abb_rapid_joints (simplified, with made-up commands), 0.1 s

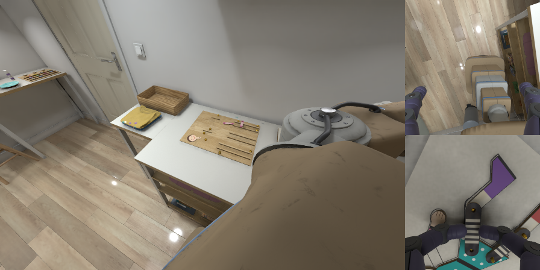R joints 78 132 -126 76 -47 19 -10, -136 -685 27, 0 0 -100, 67 74 0, 14, tips 0 -15 130, 0 15 131. L joints 155 0 -137 81 -58 70 -106, 384 142 410, 0 0 -100, 0 -100 0, 126, tips 0 75 146, 0 -74 147. Torso joints 512. Base. Head -50 45. Camera 69 -66 584, 45 -54 -71, -77 -64 0
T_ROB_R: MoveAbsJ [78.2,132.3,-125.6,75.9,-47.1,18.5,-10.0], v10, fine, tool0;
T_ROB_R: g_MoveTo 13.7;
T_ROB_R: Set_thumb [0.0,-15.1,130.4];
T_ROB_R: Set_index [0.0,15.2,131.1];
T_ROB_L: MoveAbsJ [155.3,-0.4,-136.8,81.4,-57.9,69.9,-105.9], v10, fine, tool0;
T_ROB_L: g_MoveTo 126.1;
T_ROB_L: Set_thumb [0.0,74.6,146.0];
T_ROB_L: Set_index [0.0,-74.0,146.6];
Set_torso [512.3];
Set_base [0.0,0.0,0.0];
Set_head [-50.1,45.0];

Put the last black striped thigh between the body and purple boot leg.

T_ROB_R: MoveAbsJ [79.3,131.9,-126.9,75.1,-46.6,18.3,-10.1], v60, fine, tool0;
T_ROB_R: g_MoveTo 0.0;
T_ROB_R: Set_thumb [0.0,-5.2,124.4];
T_ROB_R: Set_index [0.0,-0.3,122.5];
Set_base [-0.2,-0.1,0.0];
Set_head [-49.9,45.0];
